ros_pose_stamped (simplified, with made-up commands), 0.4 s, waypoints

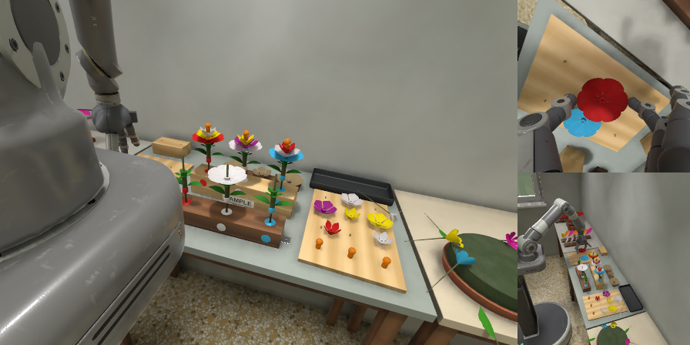R 543 369 76, 2 2 -100, 85 52 3, 90, tips 0 -60 176, 30 114 166, 0 54 178, -30 113 167. Base. Camera -23 -204 451, 85 19 -49, 27 -96 8
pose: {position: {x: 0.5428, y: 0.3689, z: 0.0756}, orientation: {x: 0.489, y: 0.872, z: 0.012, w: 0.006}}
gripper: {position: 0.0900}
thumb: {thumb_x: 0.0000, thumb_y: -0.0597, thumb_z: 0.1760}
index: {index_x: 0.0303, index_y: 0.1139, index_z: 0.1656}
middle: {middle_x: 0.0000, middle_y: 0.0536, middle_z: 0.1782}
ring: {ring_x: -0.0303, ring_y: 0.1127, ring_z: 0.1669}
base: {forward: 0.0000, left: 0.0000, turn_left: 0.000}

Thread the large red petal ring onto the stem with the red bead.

pose: {position: {x: 0.5196, y: 0.2959, z: 0.1249}, orientation: {x: 0.449, y: 0.894, z: 0.011, w: 0.004}}
gripper: {position: 0.0750}
thumb: {thumb_x: 0.0000, thumb_y: -0.0577, thumb_z: 0.1761}
index: {index_x: 0.0303, index_y: 0.1126, index_z: 0.1664}
middle: {middle_x: 0.0000, middle_y: 0.0503, middle_z: 0.1781}
ring: {ring_x: -0.0303, ring_y: 0.1185, ring_z: 0.1618}
